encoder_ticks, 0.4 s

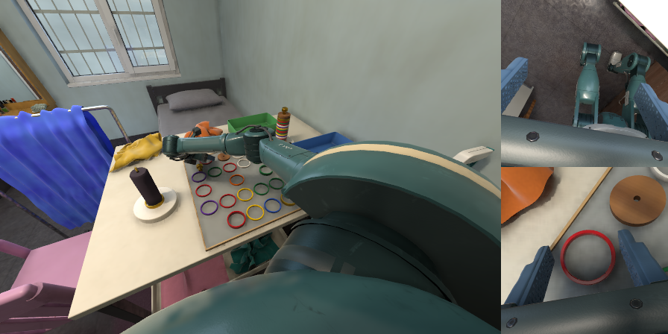R joints 71 31 -82 59 -147 89 103, 628 -391 34, 24 -67 -70, -94 -34 0, 67. L joints -18 136 45 112 136 -89 47, 351 225 343, 0 0 -100, 0 -100 0, 110. Torso joints 353. Base. Head -50 41. Camera 84 -65 490, 49 -58 -65, -76 -65 0
2852,2404,1110,2724,370,3056,3222,67,1839,3591,2563,3323,3599,1039,2584,110,353,0,0,2048,1482,2512

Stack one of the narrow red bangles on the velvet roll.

2843,2399,1109,2710,368,3039,3223,67,1839,3591,2563,3323,3599,1039,2584,110,354,0,0,2048,1483,2511
